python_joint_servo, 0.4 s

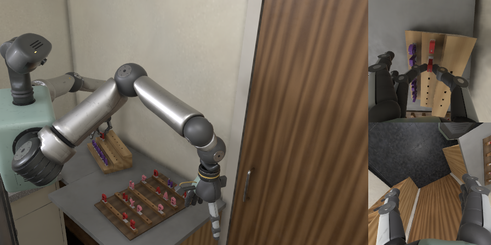R joints 128 -11 112 97 72 35 95, 501 -451 1297, 0 0 -100, 0 100 0, 126, tips 0 -75 145, 23 74 147, 0 74 147, -23 74 147. L joints 78 61 -120 35 -64 27 -101, 426 719 975, -8 -1 -100, 99 13 -8, 5, tips 0 13 144, 23 -78 145, 0 -10 146, -23 -77 146. Torso joints 931. Base. Camera 101 -1130 2006, 38 81 -45, 92 -40 5
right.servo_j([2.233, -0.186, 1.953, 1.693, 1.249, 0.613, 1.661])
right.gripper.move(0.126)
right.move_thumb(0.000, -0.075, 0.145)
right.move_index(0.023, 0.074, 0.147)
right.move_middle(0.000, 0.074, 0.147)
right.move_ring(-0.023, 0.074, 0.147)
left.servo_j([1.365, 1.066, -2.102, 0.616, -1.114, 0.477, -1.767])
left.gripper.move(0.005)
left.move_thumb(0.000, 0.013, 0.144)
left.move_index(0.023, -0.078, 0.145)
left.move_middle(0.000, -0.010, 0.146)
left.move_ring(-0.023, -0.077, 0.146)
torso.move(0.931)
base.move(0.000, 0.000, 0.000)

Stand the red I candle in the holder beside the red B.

left.servo_j([1.335, 1.048, -2.103, 0.589, -1.093, 0.496, -1.761])
left.gripper.move(0.000)
left.move_thumb(0.000, 0.004, 0.141)
left.move_index(0.023, -0.079, 0.145)
left.move_middle(0.000, 0.004, 0.140)
